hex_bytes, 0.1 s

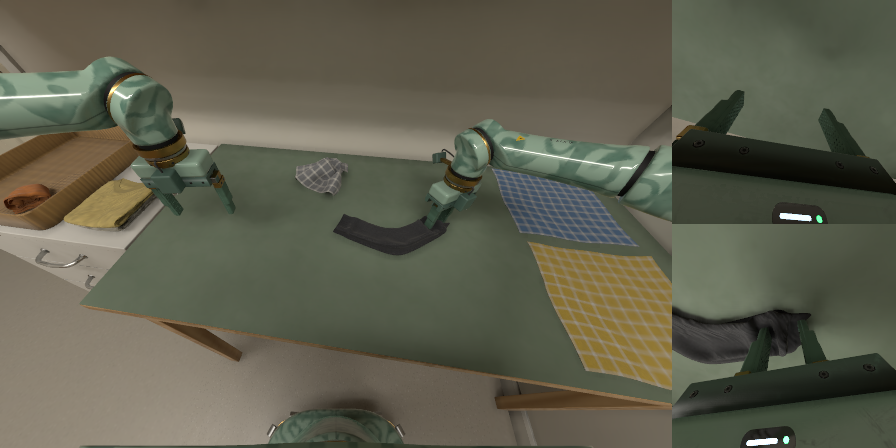R 259 438 378, -6 100 -3, 88 7 47, 36. L -273 332 322, 1 100 -1, 100 -1 3, 100. Base. Head 0 50. Camera 1253, 0 77 64, 100 0 0

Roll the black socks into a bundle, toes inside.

8027F68027F57FD802BF9800800800800800800181800800800800800
